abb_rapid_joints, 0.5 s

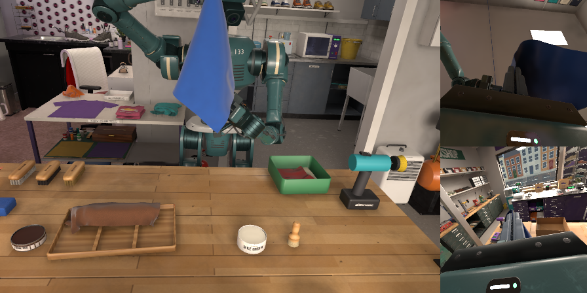R joints 136 37 -97 105 53 -51 -106, 543 -65 643, 94 33 -3, 33 -94 0, 2. L joints 35 -1 -25 85 133 -36 -95, 543 -68 397, 27 -74 62, 94 34 0, 2. Torso joints 497. Base. Camera 1352 -60 604, -90 5 -43, 3 100 6
T_ROB_R: MoveAbsJ [136.4,37.5,-96.7,104.8,53.1,-51.4,-106.2], vmax, fine, tool0;
T_ROB_R: g_MoveTo 2.0;
T_ROB_L: MoveAbsJ [35.0,-1.4,-25.1,85.1,133.1,-36.4,-95.1], vmax, fine, tool0;
T_ROB_L: g_MoveTo 1.9;
Set_torso [497.1];
Set_base [0.0,0.0,0.0];

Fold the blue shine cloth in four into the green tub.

T_ROB_R: MoveAbsJ [137.7,34.4,-97.7,105.3,52.3,-60.7,-101.4], vmax, fine, tool0;
T_ROB_R: g_MoveTo 3.3;
T_ROB_L: MoveAbsJ [33.5,1.8,-27.4,89.9,130.9,-32.3,-91.7], vmax, fine, tool0;
T_ROB_L: g_MoveTo 0.0;
Set_base [0.0,-0.3,0.0];
